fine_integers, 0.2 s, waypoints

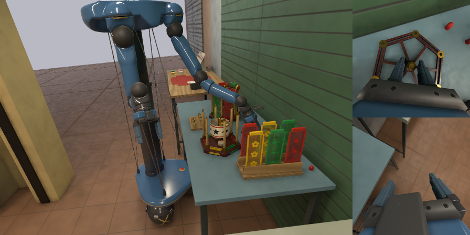R 424 -427 1008, 44 -27 -85, -18 -96 22, 94. L 683 248 792, 53 11 -84, 21 -98 0, 36. Base. Camera 1017 -905 1447, -60 68 -42, 77 63 -9
42379,-42660,100775,27957,-1764,6966,9400,68349,24841,79247,-29409,-3175,-8728,3584,0,0,0

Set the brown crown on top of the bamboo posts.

42420,-42678,100781,27957,-1764,6964,9400,68297,24796,79282,-29411,-3171,-8718,0,-16,5,0
